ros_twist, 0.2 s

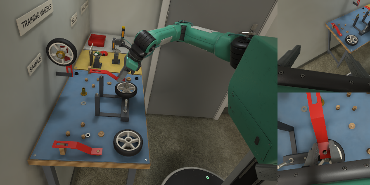R 554 -321 943, 44 0 -90, 0 -100 0, 26. L 378 316 1208, 71 -39 -59, -59 -79 -18, 110. Base. Camera 552 392 1413, -11 -79 -61, -99 4 13

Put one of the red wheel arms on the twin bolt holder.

right_twist: {linear: {x: -0.036, y: 0.001, z: -0.006}, angular: {x: 0.05, y: -0.06, z: -0.04}}
right_gripper: {position: 0.000}
left_twist: {linear: {x: 0.000, y: 0.000, z: 0.000}, angular: {x: 0.00, y: 0.00, z: 0.00}}
left_gripper: {position: 0.110}
cmd_vel: {linear: {x: 0.000, y: 0.000}, angular: {z: 0.00}}
